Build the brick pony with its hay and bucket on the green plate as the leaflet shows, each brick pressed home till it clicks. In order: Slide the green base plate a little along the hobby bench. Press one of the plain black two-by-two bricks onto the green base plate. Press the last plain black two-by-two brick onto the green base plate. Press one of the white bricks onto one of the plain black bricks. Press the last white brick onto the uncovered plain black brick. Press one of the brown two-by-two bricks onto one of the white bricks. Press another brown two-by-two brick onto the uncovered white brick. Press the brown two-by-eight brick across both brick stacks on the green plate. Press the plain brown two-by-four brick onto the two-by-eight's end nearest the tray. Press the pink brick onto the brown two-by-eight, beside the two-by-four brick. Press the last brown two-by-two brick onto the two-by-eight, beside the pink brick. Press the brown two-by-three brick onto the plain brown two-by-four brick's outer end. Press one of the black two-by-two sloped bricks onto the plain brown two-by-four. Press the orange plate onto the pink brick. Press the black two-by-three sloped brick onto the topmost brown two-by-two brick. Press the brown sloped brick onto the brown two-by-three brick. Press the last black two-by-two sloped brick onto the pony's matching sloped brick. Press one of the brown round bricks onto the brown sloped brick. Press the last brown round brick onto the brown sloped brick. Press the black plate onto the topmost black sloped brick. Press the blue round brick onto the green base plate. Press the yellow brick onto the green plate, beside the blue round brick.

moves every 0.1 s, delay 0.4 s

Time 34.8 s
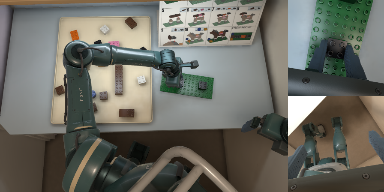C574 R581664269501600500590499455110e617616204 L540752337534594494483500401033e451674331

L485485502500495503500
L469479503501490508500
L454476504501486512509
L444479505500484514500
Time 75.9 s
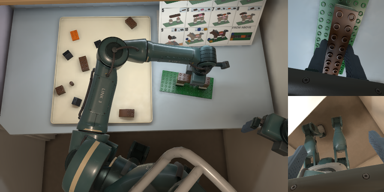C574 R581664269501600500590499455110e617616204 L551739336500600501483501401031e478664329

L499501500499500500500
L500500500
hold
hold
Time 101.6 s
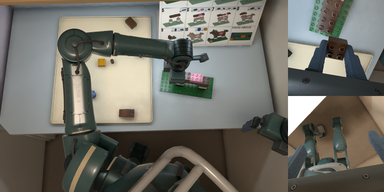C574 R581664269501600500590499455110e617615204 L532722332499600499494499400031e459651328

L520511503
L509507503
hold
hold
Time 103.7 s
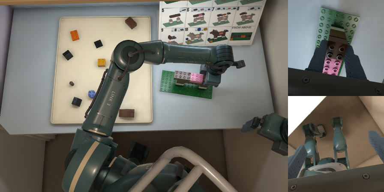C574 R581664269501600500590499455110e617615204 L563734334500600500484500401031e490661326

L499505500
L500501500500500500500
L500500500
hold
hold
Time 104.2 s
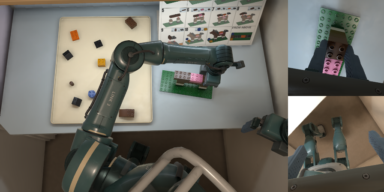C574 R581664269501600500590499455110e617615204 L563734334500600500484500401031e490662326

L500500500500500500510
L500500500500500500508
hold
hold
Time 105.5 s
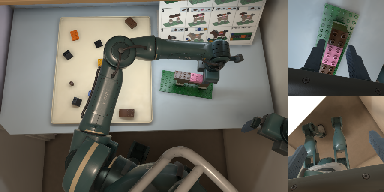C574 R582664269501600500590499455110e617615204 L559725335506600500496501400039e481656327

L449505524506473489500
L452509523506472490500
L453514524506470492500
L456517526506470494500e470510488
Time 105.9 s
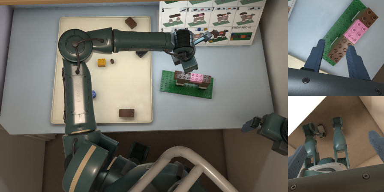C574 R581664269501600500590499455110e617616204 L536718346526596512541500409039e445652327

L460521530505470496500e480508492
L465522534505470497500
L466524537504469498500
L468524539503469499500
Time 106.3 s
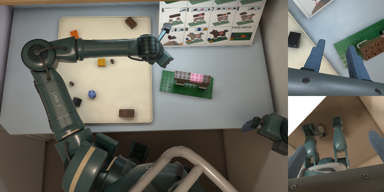C574 R581664269501600500590499455110e617616204 L518721355530590531571500430039e429656322

L470523541502469500500
L472520542502469500500e520506511
L473517543501468500500e525504512
L476512544500468500500
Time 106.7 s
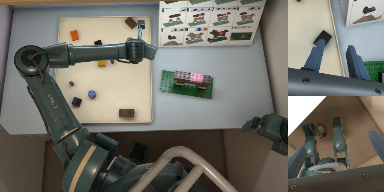C574 R581664269501600500590499455110e617615204 L500732371514586550596500474039e425662321

L481507545498469500500
L489500542497472498500
L497495537496476497500
L502494530495480497500
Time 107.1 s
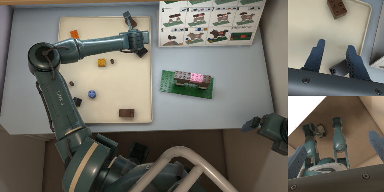C574 R581664269501600500590499455110e617615204 L488740389489585552598500520039e435665326

L504501519496486497500
L504508510498493498500
hold
L502502501
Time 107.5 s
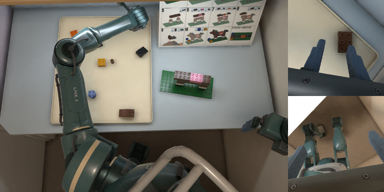C574 R581664269501600500590499455110e617615204 L483740406472587540582500557039e453670331

L501500500500500500500
hold
hold
L502511501500499500500
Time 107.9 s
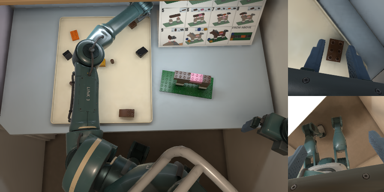C574 R581664269501600500590499455110e617615204 L484742410470589535576500565039e459673331

L503521501
L502519500
L501511500
L500509500
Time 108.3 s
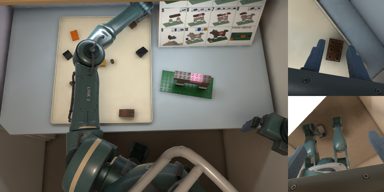C574 R581664269501600500590499455110e617615204 L484742410470589535576500565039e459673331

L500511500
L500509500
L500506500
hold
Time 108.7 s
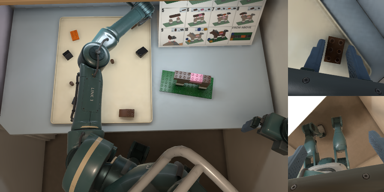C574 R581664269501600500590499455110e617615204 L485749411470589534576500565039e462677331

hold
L500500500500500500481
hold
hold
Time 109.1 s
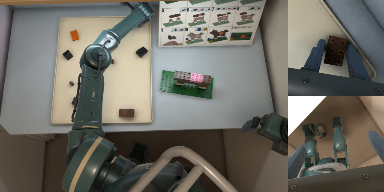C574 R581664269501600500590499455110e617615204 L485753411470589534576500565039e463680331

hold
hold
hold
L500490498500502500500
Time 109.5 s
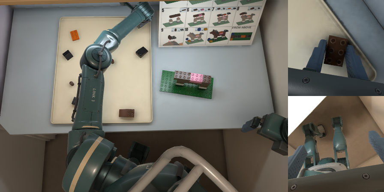C574 R581664269501600500590499455110e617615204 L485753411470589534576500565032e463680331

L500479494500507500500
L500472487500516500500
L502470479500524500500
L504472472500529500500
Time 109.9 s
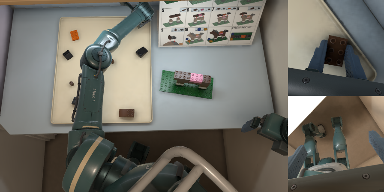C574 R581664269501600500590499455110e617615204 L485753410470589534576500565031e463680331

L506475468500531500500e452480486
L508478466500532500500e458485485
L511480464500532500500e463489484
L514482463500533500500
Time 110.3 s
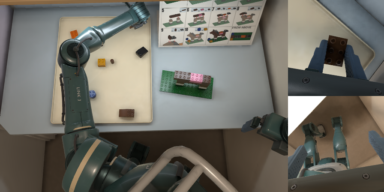C574 R581664269501600500590499455110e617615204 L486741404480589542591500542031e449670330

L515484463499533501500
L518485463499533501500
L520487462500533500500
L523488463500533500500
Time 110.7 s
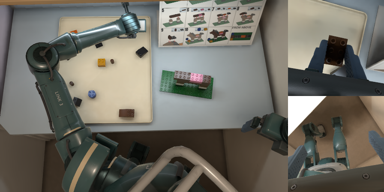C574 R581664269501600500590499455110e617615204 L490731389502589546600500497031e430663324

L525489463500532500500e494496495
L527490464500532500500
L528492465500533500500
L530494466499533501500
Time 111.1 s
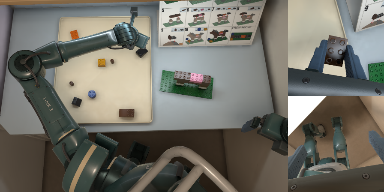C574 R581664269501600500590499455110e617616204 L499724370525589538583500444031e418663317

L532495467499532501500
L534497469500532500500
L535498471500532500500
L536501475500530500500e530498515
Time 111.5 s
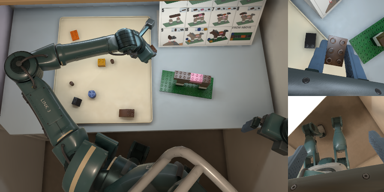C574 R581664269501600500590499455110e617615204 L511721355540589522548500412031e419661317

L536506477500528500500e533499515
L527509484500519500500
L517511491500509500500
L508508497500503499500
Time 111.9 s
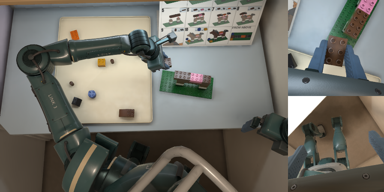C574 R581664269501600500590499455110e617615204 L524720344545589504508500400031e426661321

hold
L500500500
hold
hold
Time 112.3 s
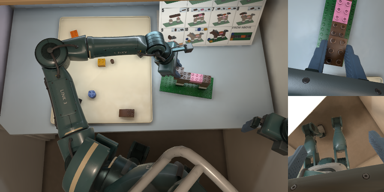C574 R581664269501600500590499455110e617615204 L535724338545589493484500401031e438662327

L499503500
L498506500
L498507500
L500507500
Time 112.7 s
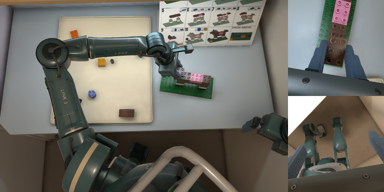C574 R581664269501600500590499455110e617615204 L535724338545589493484500401031e437662326

L500506500
L500506500
L500506500500501501500
L499508500500501502500
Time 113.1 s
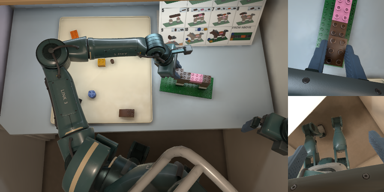C574 R581664269501600500590499455110e617615204 L535727338545589493484500401031e437663327

L498511499
L498513499500500502500
L498512499499500503500
hold
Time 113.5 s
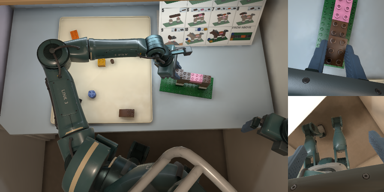C574 R581664269501600500590499455110e617615204 L535728338545589493483500401031e437664327

L499507500500500502500
L500502500501500501500
L500500500
L500500500500500500500
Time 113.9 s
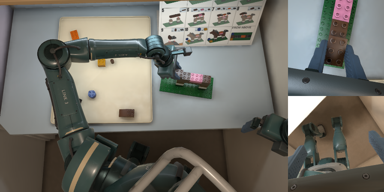C574 R581664269501600500590499455110e617615204 L535729338545589492483500401031e438664327

L500500500500500500500
hold
L500500500500500500510
L500500500500500500508
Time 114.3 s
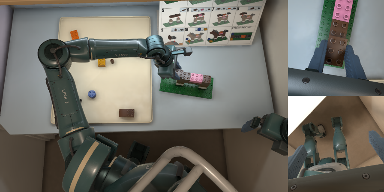C574 R581664269501600500590499455110e617616204 L535728338545589492483500401031e438664327

hold
hold
hold
L494495501
L486488502500500501500
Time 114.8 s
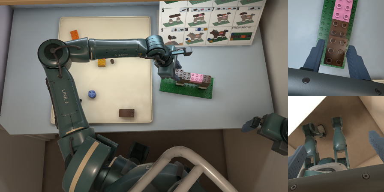C574 R581664269501600500590499455110e617615204 L535729338545589492483500401039e437664327

L469485502501501503500
L452487501501502505509
L441492499501502507500e459497478
L438497497501502508500e459500475
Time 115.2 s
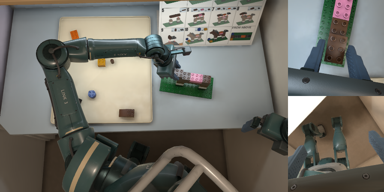C574 R581664269501600500590499455110e617615204 L533727338545589492483500401039e437664326

L438502495502502509500e460506473
L437506493502503509500e461511470
L438508491501503509500e463512467
L438509489501502509500
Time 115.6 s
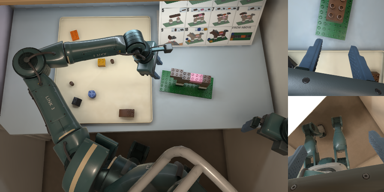C574 R581664269501600500590499455110e617616204 L512722338537592493481500402048e423663320

L438511487502502509500
L440512486502503509500
L441514484502503509500
L441515482502502509500
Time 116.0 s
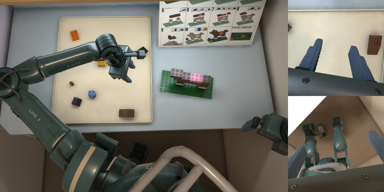C574 R581664269501600500589499455110e617615204 L485724335526596494477500403048e406666306

L442517480502502509500
L444520479502502509500
L449522479502502508500e490515448
L454524479501502507500e494513451
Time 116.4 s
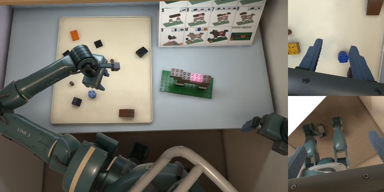C574 R581664269501600500590499455110e617616204 L457730327513599497474501404048e390678282

L469521485
L484517491500501502500
L494510496
L498503499500500501500
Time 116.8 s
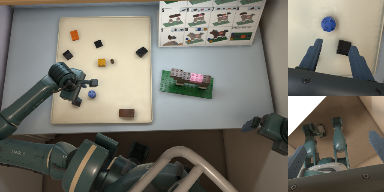C574 R581664269501600500590499455110e617616204 L437738319503600500471501404048e386683265

hold
L500500500
L500501500
L501507500
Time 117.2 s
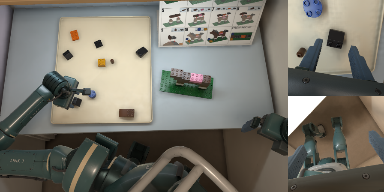C574 R581664269501600500590499455110e617615204 L431744315500600500469500405048e386685255

L501515501
L501519501
L501519501e500502503
L500514501
L500507500
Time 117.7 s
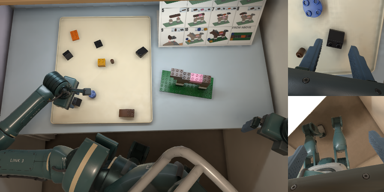C574 R581664269501600500590499455110e617615204 L431746315500600500470500405048e386684256

L500503500
hold
hold
L500500500500500500472
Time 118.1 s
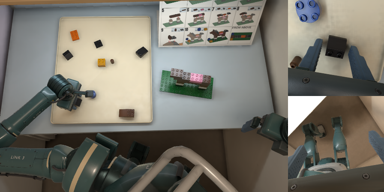C574 R581664269501600500590499455110e617615204 L431753316500600500470500405048e386685257

hold
hold
hold
hold
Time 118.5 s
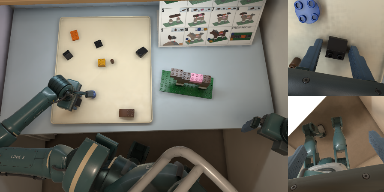C574 R581664269501600500590499455110e617615204 L431753316500600500470500405048e386685257

hold
hold
hold
L503490500
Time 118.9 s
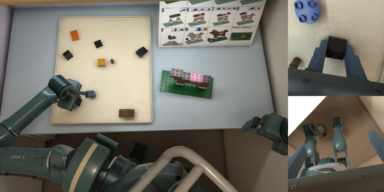C574 R581664269501600500590499455110e617615204 L431753316500600500470500405031e386685257

L508479501
L521469504500499500500
L536464507500498500500
L547465508500498500500e507493548
L552471509500498500500
L555475510500498500500
